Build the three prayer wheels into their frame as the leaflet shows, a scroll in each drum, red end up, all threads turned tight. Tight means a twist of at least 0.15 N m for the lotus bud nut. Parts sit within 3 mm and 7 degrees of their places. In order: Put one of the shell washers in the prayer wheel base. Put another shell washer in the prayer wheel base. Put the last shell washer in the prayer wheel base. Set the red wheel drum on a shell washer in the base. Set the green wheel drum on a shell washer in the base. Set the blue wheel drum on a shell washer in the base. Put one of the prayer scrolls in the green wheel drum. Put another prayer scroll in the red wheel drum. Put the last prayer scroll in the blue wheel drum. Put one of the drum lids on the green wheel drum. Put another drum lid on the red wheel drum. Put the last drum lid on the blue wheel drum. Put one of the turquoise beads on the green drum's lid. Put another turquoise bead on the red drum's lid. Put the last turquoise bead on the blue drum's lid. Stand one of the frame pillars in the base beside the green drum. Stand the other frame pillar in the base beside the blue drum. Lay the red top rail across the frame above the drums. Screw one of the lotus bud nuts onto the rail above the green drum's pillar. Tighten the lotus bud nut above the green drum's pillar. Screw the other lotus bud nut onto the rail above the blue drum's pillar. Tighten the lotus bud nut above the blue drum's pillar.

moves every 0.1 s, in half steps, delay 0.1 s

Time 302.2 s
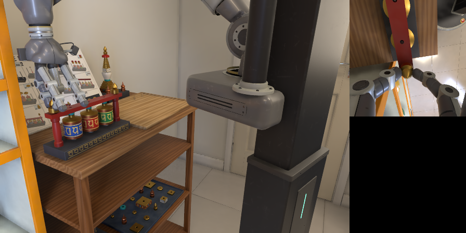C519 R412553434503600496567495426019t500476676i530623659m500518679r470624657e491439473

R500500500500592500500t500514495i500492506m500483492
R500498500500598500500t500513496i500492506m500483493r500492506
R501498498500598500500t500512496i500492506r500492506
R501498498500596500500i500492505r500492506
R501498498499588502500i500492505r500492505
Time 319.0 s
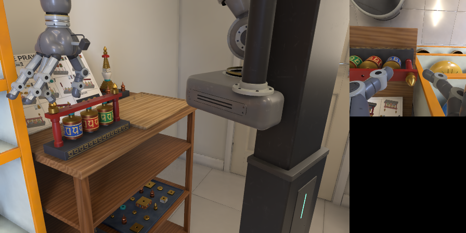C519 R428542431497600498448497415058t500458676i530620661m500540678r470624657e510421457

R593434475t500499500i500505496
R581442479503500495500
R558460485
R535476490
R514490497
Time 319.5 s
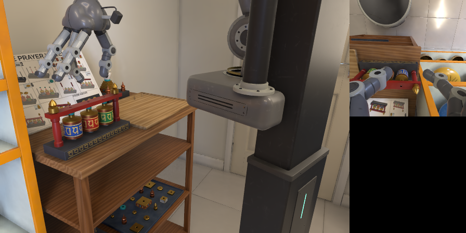C519 R447529426499600500448499414059t500458676i530624657m500540678r470625657e531412449

R504496501
hold
hold
hold
hold
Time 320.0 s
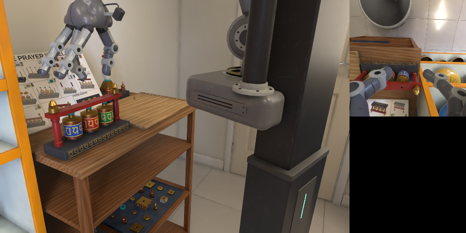C519 R447528426500600500448500414059t500458676i530625657m500540678r470625657e531412448

hold
hold
R500500500
hold
hold
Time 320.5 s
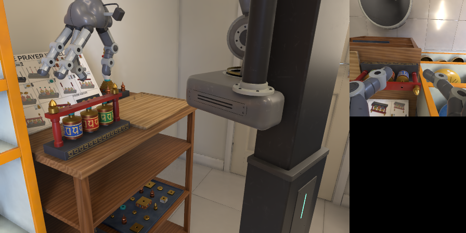C519 R447528426500600500448500414059t500458676i530625657m500540678r470625657e531412448

done
